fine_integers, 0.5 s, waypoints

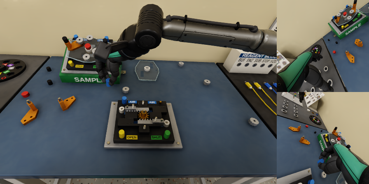R 522 -38 106, 6 6 -100, 81 58 8, 8, tips 16 36 124, 24 60 125, 6 59 126, -10 43 56, -22 41 51. L 496 346 153, 0 0 -100, -99 17 0, 96, tips 15 12 123, 21 -106 124, 4 -106 125, -13 -107 122, -28 -104 102. Base. Head -16 32. Camera 176 -24 379, 69 -23 -69, -26 -96 6
52228,-3813,10648,14285,27643,1268,776,1575,3632,12436,2366,5957,12518,621,5859,12566,-1034,4298,5577,-2194,4142,5112,49644,34578,15338,-20274,23996,-21,9600,1503,1211,12304,2110,-10567,12423,390,-10639,12545,-1254,-10691,12154,-2813,-10438,10222,0,0,0,-2728,5575

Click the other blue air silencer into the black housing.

47220,-16047,10609,14293,27731,1122,0,1664,5074,11939,2254,5345,12327,585,5057,12234,-1071,4357,5544,-2156,4141,5117,49642,34590,15375,-20267,23985,-12,9600,1504,1198,12309,2111,-10565,12424,388,-10628,12545,-1255,-10691,12154,-2814,-10436,10223,1,2,1,-2755,5563
